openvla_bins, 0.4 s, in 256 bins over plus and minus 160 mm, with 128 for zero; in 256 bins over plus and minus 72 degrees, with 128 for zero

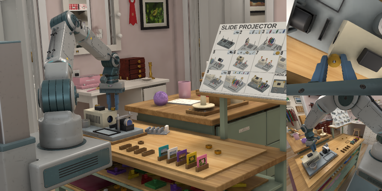R -141 56 1998, 5 98 17, -96 0 27, 25. Base. Camera 505, -5 -98 -17

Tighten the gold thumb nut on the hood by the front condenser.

128 121 126 128 128 128 81 128 128 128
